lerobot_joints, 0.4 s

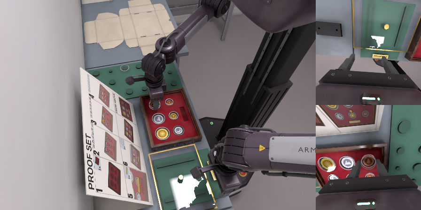R joints -7 5 -25 91 -8 -82 42, 370 -80 46, 1 0 -100, -15 -99 0, 46. L joints 74 66 -123 110 -45 -21 118, 314 308 99, 0 -1 -100, -15 -99 1, 81. Torso joints 942. Base. Camera 562 462 822, -21 -55 -81, -93 37 -1
{"right_j1.pos": -7.4, "right_j2.pos": 4.7, "right_j3.pos": -24.8, "right_j4.pos": 91.1, "right_j5.pos": -7.8, "right_j6.pos": -81.8, "right_j7.pos": 41.5, "right_grip.pos": 42, "left_j1.pos": 73.6, "left_j2.pos": 66.3, "left_j3.pos": -123.3, "left_j4.pos": 109.8, "left_j5.pos": -44.7, "left_j6.pos": -20.9, "left_j7.pos": 118.2, "left_grip.pos": 74, "t1.pos": 942.2, "forward.pos": 0.0, "left.pos": 0.0, "turn_left.pos": 0.0}

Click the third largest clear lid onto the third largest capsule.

{"right_j1.pos": -6.8, "right_j2.pos": 4.7, "right_j3.pos": -25.0, "right_j4.pos": 88.9, "right_j5.pos": -7.6, "right_j6.pos": -80.0, "right_j7.pos": 41.5, "right_grip.pos": 34, "left_j1.pos": 73.6, "left_j2.pos": 66.3, "left_j3.pos": -123.3, "left_j4.pos": 109.8, "left_j5.pos": -44.8, "left_j6.pos": -20.9, "left_j7.pos": 118.2, "left_grip.pos": 74, "t1.pos": 942.1, "forward.pos": 0.0, "left.pos": 0.1, "turn_left.pos": 0.0}
